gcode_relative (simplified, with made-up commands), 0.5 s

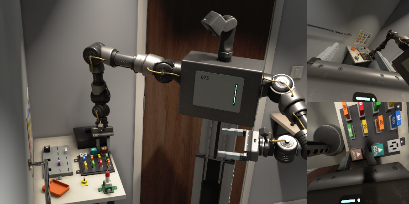R 134 -563 49, 31 22 -93, 58 -81 0, 40. L 524 94 452, 6 -100 -7, -97 -8 23, 110. Base. Camera 1714 219 1108, -87 -28 -40, -33 94 5

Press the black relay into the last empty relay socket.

T1 G91 G1 X6.0 Y-23.2 Z33.7 A-0.2 B-0.3 C-7.5 S39.6
T2 G91 G1 X0.1 Y0.1 Z-0.9
